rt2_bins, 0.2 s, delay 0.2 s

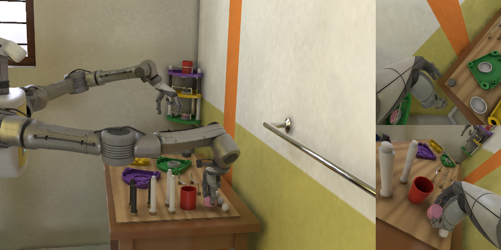R 774 -251 52, 0 0 -100, 0 100 0, 39, tips 14 23 134, 25 78 135, 6 78 135, -11 45 62. L 732 437 222, 0 0 -100, -94 34 0, 64, tips 12 -11 134, 26 -91 136, 7 -90 136, -11 -43 72. Base. Camera 364 -1765 663, 20 95 -22, 98 -20 3

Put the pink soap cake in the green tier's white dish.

0 125 160 153 129 128 120 194 128 128 128 128 128 128 128 128 128 128 129 129 128 128 128 128 128 128 98 128 128 128 128 128 128 128 128 128 128 128 128 128 128 128
